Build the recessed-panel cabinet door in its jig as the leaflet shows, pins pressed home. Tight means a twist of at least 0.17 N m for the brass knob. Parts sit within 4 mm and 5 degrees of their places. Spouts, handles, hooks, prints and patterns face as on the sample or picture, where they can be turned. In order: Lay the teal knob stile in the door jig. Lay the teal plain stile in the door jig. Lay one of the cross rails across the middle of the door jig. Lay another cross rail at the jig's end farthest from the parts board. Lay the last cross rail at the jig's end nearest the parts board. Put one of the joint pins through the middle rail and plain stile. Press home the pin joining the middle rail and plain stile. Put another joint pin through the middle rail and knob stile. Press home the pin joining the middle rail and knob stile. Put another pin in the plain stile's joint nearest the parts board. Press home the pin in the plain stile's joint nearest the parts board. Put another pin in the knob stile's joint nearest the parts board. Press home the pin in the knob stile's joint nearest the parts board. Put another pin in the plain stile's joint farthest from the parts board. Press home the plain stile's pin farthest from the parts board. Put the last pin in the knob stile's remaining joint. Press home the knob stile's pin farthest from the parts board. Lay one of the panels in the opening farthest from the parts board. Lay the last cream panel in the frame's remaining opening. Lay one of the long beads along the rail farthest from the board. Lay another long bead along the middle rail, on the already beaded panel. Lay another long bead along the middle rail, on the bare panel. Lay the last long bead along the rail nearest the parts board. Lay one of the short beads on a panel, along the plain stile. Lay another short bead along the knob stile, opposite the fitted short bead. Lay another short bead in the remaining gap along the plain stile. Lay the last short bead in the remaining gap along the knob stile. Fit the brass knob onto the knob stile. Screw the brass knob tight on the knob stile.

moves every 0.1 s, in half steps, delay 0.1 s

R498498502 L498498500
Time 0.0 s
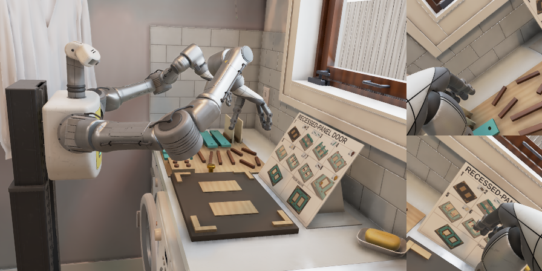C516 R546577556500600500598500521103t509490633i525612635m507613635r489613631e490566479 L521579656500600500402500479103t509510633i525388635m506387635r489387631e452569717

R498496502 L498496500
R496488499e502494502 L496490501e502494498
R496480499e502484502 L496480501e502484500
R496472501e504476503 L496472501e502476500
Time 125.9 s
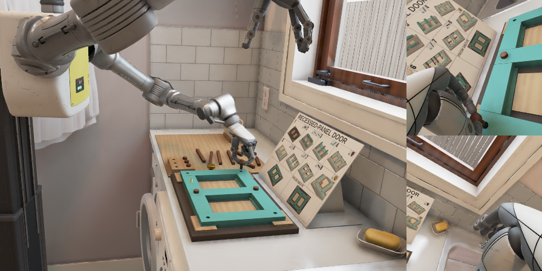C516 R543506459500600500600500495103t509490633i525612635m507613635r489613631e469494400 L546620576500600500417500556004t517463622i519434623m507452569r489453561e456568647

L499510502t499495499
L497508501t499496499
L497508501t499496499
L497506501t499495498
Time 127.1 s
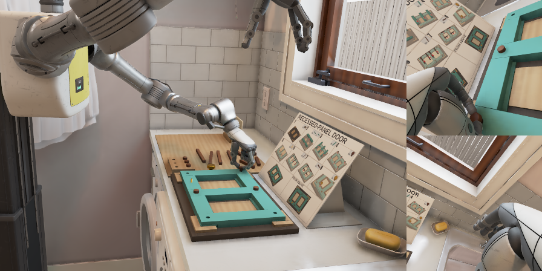C516 R543506459500600500600500495103t509490633i525612635m507613635r489613631e469494400 L546625577500600500417500555003t517463622i519436622m507452570r489455562e456570646

Lt502472487r500499498
Lt502471487
Lt502471487
Lt502471487
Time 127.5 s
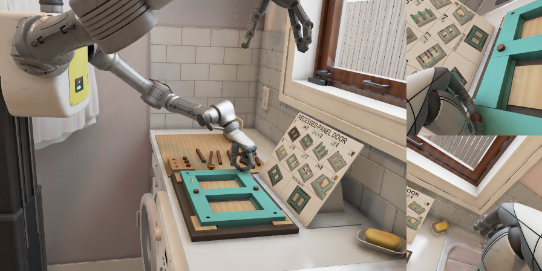C516 R543506459500600500600500495103t509490633i525612635m507613635r489613631e469494400 L546625576500600500417500555003t517464622i520436622m507452568r489454560e456571645

Lt501478491i503519490
Lt500492498i501507497
L497508501t500501500i500500501
L497506501i500499500
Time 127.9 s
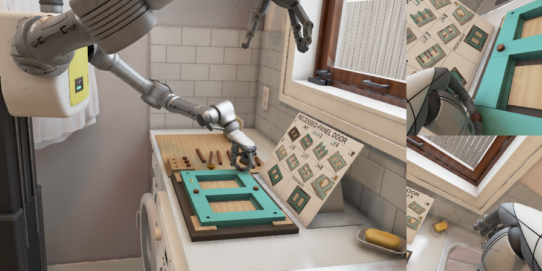C516 R543506459500600500600500495103t509490633i525612635m507613635r489613631e469494400 L546626576500600500417500556004t517464622i520436622m507452568r489454560e456571645

L497504501t500501500
L497500501t500501500i500499500
Lt500502500i500497500
Lt500504500i500495500
hold
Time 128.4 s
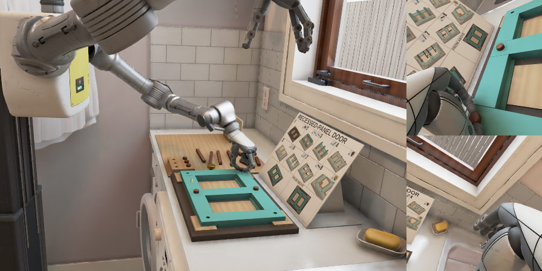C516 R543506459500600500600500495103t509490633i525612635m507613635r489613631e469494400 L546626576500600500417500556007t517467622i519434622m507452568r489454560e455571645

Lt500502500i500498500
hold
L497494501i500501500
L497480501
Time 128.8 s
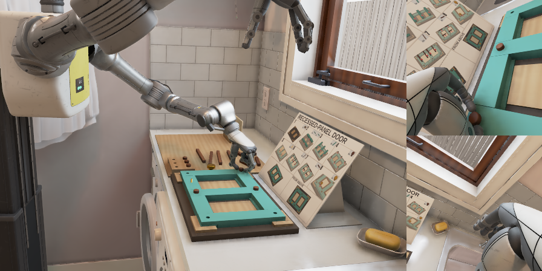C516 R543506459500600500600500495103t509490633i525612635m507613635r489613631e469494400 L546626576500600500417500556012t516470622i519430622m507452568r489454560e455571645

L497466501i499500500m500501504r500502504e512478508
L495466502504500506500i499499501m500500506r500503507e519472506
L490474507508500512500i499498501m500500506r500502508
L485484509513500519500t500500501m500500507r500501506
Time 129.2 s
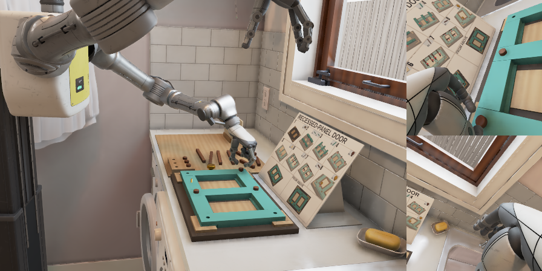C516 R543506459500600500600500495103t509490633i525612635m507613635r489613631e469494400 L545620577497600502417497555012t516470622i519430623m507452573r489456565e457568647

L482496511515500524500r500500504
L487504509511500518500m500501504
L493510506505500509500
L494516504503500503500m500500502r500500501
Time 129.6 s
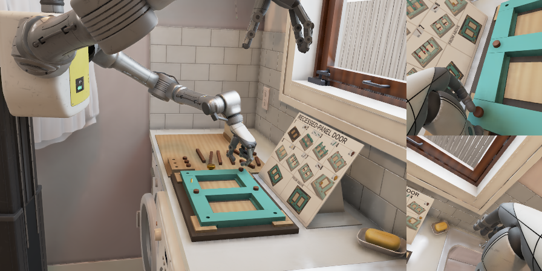C516 R543506459500600500600500495103t509490633i525612635m507613635r489613631e469494400 L542620579484598511418480554012t516470622i518429623m507453579r489456570e462563646

L494518504
L495520502
L492524503
L491530505i499497503
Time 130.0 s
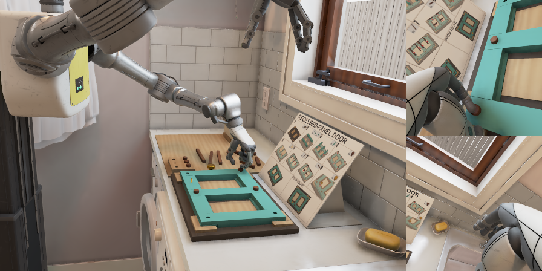C516 R543506459500600500600500495103t509490633i525612635m507613635r489613631e469494400 L542623579483598511418480554011t516470623i519431621m507453580r489457571e463564645

L492532507
Li498495505
Li498493506
Li498491507
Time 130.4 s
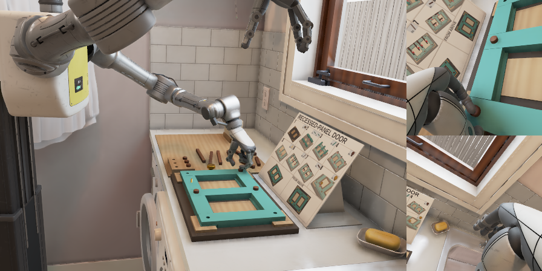C516 R543506459500600500600500495103t509490633i525612635m507613635r489613631e469494400 L542624579485598510418482554010t516470623i519434620m507453580r489457571e462565645

Li497490507
L490524508i497489507
L492514507i497488507
L496498505i497487507
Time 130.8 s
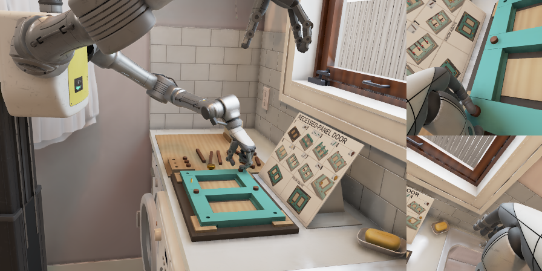C516 R543506459500600500600500495103t509490633i525612635m507613635r489613631e469494400 L542624579485598510418482555010t516470623i519433621m507453580r489457571e462565645

L497478503i497487507
L494462504i497488505
L470460508499500497500i499495501
L441468515496500494500i501506497
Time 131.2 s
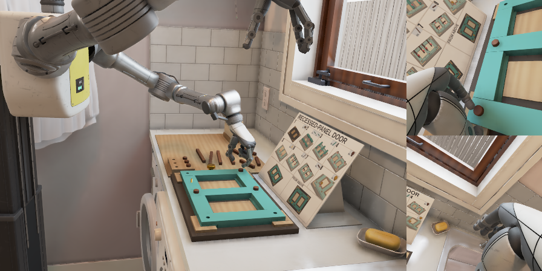C516 R544506459499600500600501495103t509490633i525612635m507613635r489613631e469494400 L541618580483598511418480554017t516470623i516420629m507453581r489456571e463562646

L415482523495500491500i502508496
L400494527493500490500i501507496
L397500528492500490500
L397502528491500491500
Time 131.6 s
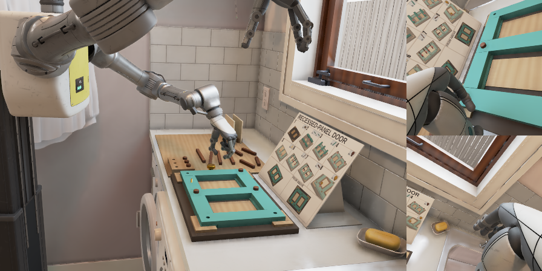C516 R543506459500600500600500495103t509490633i525612635m507613635r489613631e469494400 L523615584491599507417488555013t516470623i517428624m507453581r489456571e449563658

L398502527493500492500i500501500e404494553
L401502526493500490500
L416516521494502493500
L438530516495502496500
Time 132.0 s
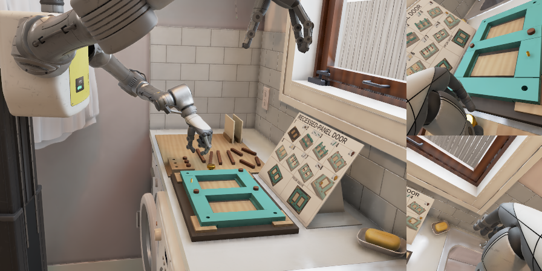C516 R543506459500600500600500495103t509490633i525612635m507613635r489613631e469494400 L502616589498600502417498555013t516470623i518429624m507453581r489456571e427563669

L467532509497500497500
L488528503
L498518499
hold
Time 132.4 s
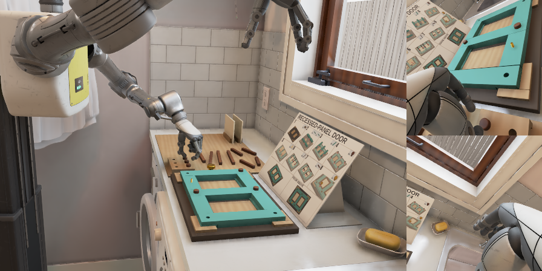C516 R543506459500600500600500495103t509490633i525612635m507613635r489613631e469494400 L496622591500600500417500556013t516470623i518429624m507453581r489456571e416566671

hold
hold
L496514500
L497528501
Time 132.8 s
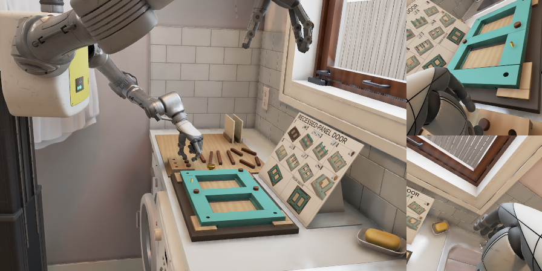C516 R543506459500600500600500495103t509490633i525612635m507613635r489613631e469494400 L496623591500600500417500556013t516470623i518429624m507453581r489456571e416566670

L497532501
L496528500
L496516500
hold
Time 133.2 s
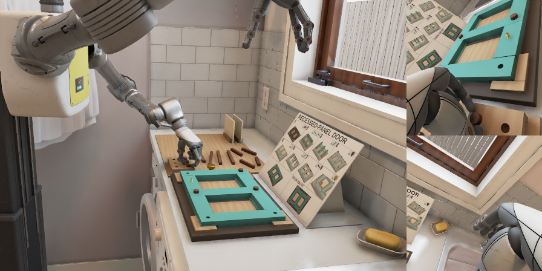C516 R543506459500600500600500495103t509490633i525612635m507613635r489613631e469494400 L496629591500600500417500556012t516470622i518429623m507453581r489456571e414569669

L497502501
hold
Lt500498500i500501501
Lt501495500i501504501
hold
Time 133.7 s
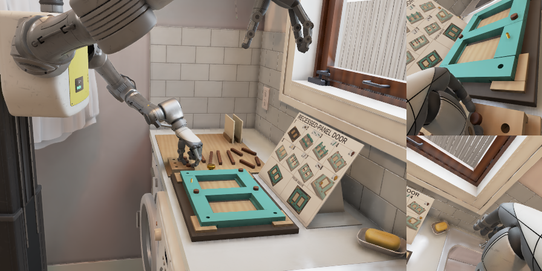C516 R543506459500600500600500495103t509490633i525612635m507613635r489613631e469494400 L496629591500600500417500556011t516469622i518429623m507453581r489456571e414569669

Lt501494500i501505500
Lt501495500i500505500
Lt501495500i500505500
Lt500498499i500502499m499500499
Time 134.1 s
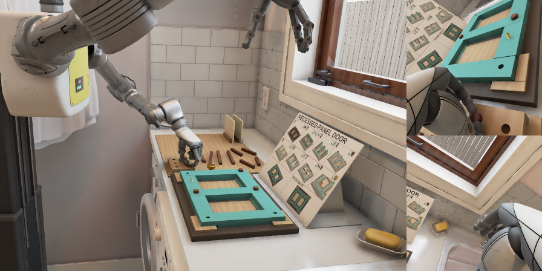C516 R543506459500600500600500495103t509490633i525612635m507613635r489613631e469494400 L496629591500600500417501556004t517464623i518433624m507453581r489456571e414569669

Lt501495498i501504498m500500497r500500498
Li501505498m500500496r500500497
Lt501494498r500500497
Lt500495498m500500497r500500497
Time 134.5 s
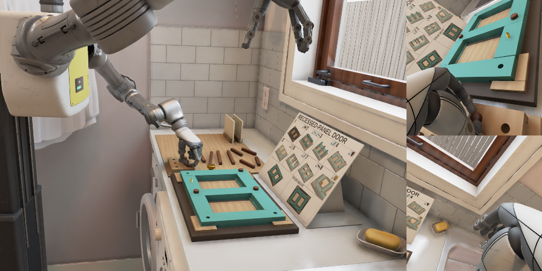C516 R543506459500600500600500495103t509490633i525612635m507613635r489613631e469494400 L496629591500600500417500556003t517463622i519434623m507453577r489456569e414570669

Lt500495498m500500497r500500497
hold
L497500501t500495499m500500497r500500497
L497486501
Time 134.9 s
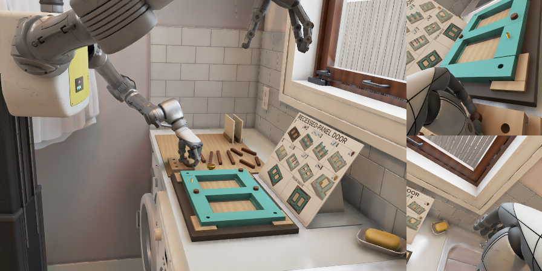C516 R543506459500600500600500495103t509490633i525612635m507613635r489613631e469494400 L496629591500600500417500556003t518462622i519434623m507453574r489456566e414570669

L497468501t500495499m500500497r500499497
L497450497
L497440488t500495499i501506498m500500497r500499498
L499446464
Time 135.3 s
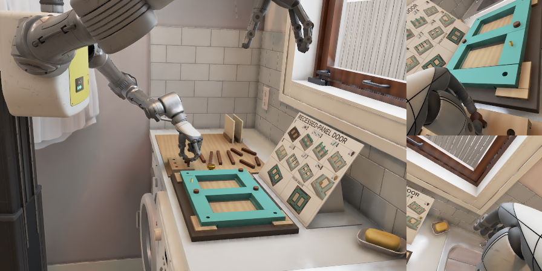C516 R543506459500600500600500495103t509490633i525612635m507613635r489613631e469494400 L496622590500600500417500556003t518462622i519434624m507453571r489455563e415567670

L499458438t500495498m500499498r500499499
L499476420
L499490414
L500504423
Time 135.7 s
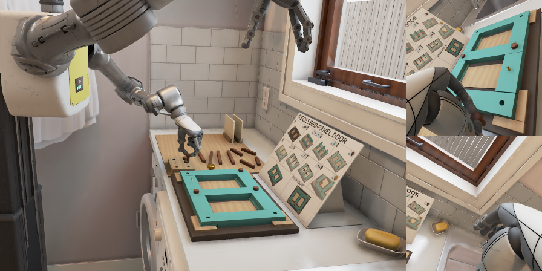C516 R543506459500600500600500495103t509490633i525612635m507613635r489613631e469494400 L496614576500600500417500555003t517463622i519434624m507452568r489455561e424571665

L498514442
L496520470
L498520490
hold
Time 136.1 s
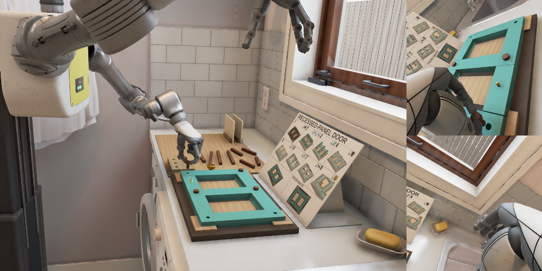C516 R543506459500600500600500495103t509490633i525612635m507613635r489613631e469494400 L496617566500600500417500555003t517463622i519434624m507452568r489454561e430580655

L497504503
hold
hold
L500506500
